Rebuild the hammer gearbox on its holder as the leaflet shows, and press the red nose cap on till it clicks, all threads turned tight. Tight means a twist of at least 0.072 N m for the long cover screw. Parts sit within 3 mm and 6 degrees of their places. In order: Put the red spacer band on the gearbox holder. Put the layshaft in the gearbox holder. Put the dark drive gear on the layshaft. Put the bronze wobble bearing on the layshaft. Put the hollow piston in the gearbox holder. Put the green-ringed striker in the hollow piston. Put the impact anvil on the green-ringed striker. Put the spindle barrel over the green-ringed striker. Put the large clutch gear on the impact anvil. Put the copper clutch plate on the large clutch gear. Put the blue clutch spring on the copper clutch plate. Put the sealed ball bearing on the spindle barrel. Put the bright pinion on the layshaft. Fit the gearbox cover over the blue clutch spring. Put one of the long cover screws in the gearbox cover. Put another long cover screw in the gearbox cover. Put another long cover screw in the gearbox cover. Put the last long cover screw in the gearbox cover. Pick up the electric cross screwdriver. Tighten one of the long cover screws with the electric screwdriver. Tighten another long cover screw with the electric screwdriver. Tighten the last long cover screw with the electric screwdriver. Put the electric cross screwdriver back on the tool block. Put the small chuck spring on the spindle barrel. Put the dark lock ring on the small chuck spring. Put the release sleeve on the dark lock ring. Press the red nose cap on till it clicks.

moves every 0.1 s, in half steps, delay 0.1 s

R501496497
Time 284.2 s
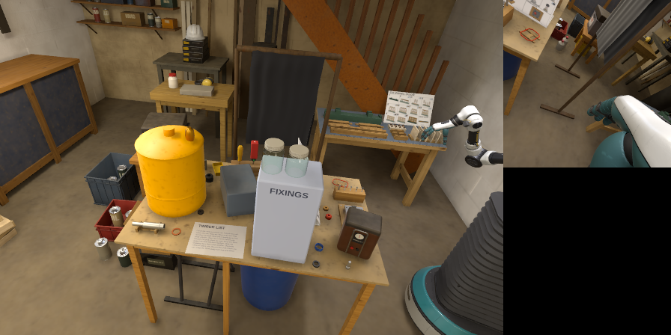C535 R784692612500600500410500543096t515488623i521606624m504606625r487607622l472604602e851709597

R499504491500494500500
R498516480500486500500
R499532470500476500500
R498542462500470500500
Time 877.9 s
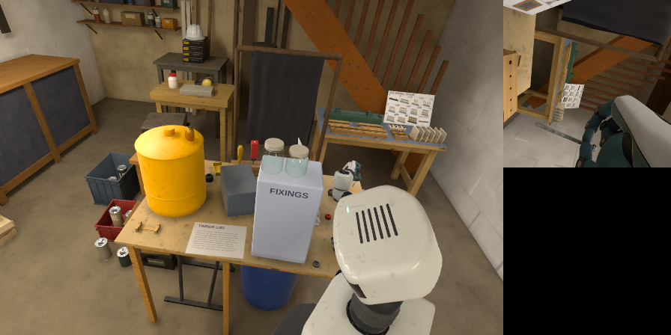C535 R642696522589541522481487597000t518538606i520551608m506545563r490543556l478542551e616668408

R483496480499500498500
R476504463498502497500
R480516454494508494500
R490526452490514492500
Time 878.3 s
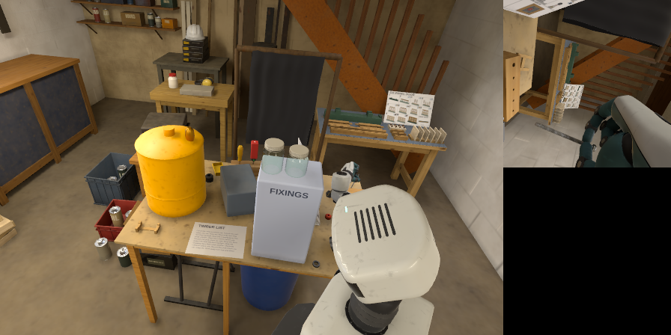C535 R639697519589539522481488597000t518538606i520551608m506545563r490543556l478542551e619666407

R490532452489518490500
R491532454489518490500
R492528458490516492500
R495524464490514492500
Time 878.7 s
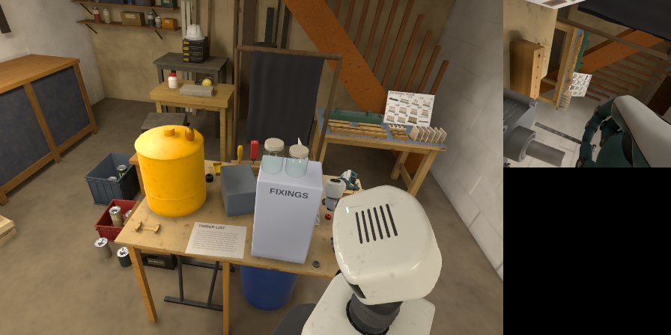C535 R638704509593535509492495600000t518538606i520551608m506545563r490543556l478542551e618671405

R497512476
hold
hold
R499496498
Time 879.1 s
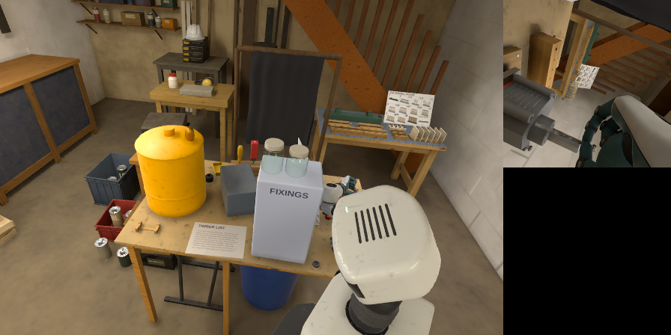C535 R637707504595532502498500600000t518538606i520551608m506545563r490543556l478542551e616675404

hold
hold
hold
hold
R501496497
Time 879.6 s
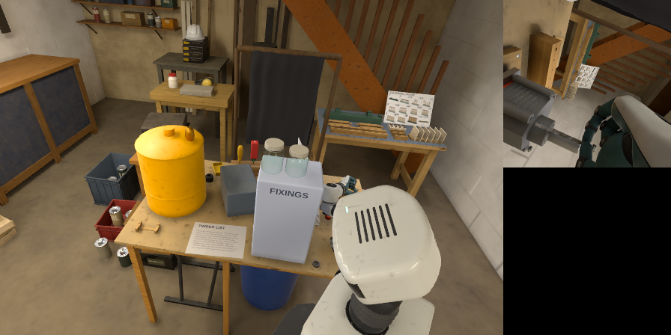C535 R637707505595532502498500600000t518538606i520551608m506545563r490543556l478542551e615676404

hold
hold
hold
R503496501502502499500
R507498503502502496500
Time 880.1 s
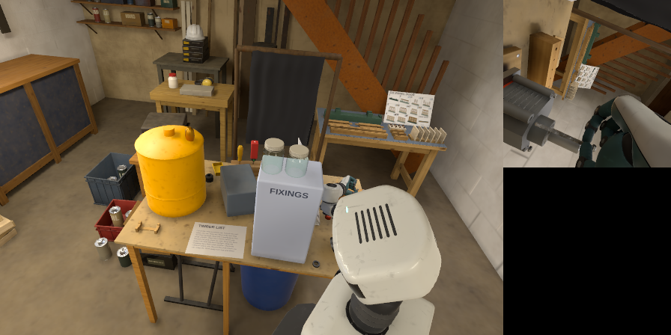C535 R637707505595532502498500600000t518538606i520551608m506545563r490543556l478542551e615676404

R505504504502500496500
R503506501502498496500
R502504499503496498500
R498502497502492499500
